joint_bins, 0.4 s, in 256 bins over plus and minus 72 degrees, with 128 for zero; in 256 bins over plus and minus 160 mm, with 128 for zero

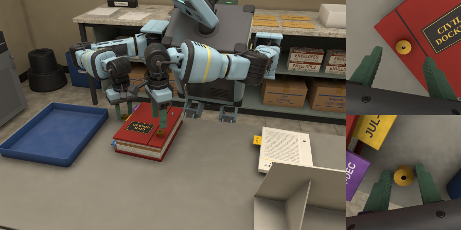R joints 116 61 -78 127 91 -97 -160, 418 -261 16, -1 0 -100, 72 -70 -1, 35. L joints 134 -3 -83 58 96 -101 -166, 569 -50 133, 0 0 -100, -74 -67 0, 60. Torso joints 315. Base. Camera 1283 238 632, -80 -27 -53, -32 95 -1

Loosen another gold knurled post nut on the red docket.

135 126 136 126 139 118 129 82 123 130 124 134 127 134 129 93 131 128 128 128
